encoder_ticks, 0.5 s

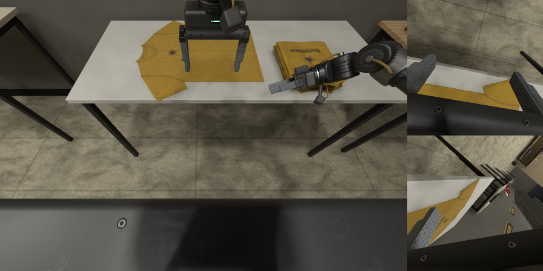R joints 69 55 -69 85 -55 42 80, 561 -258 152, 3 90 -44, -76 31 58, 110. L joints 149 -10 -133 97 -27 52 -156, 457 -22 324, 0 0 -100, 0 100 0, 110. Torso joints 694. Base. Head 0 60. Camera 117 0 572, 50 0 -87, 0 -100 0
2834,2678,1258,3011,1419,2529,2964,110,3743,1936,537,3148,1741,2638,274,110,694,0,0,2048,2048,2732

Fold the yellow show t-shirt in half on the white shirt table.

3087,2459,955,2922,1351,2480,2807,110,3744,1937,538,3148,1741,2639,274,110,693,0,0,2048,2047,2732
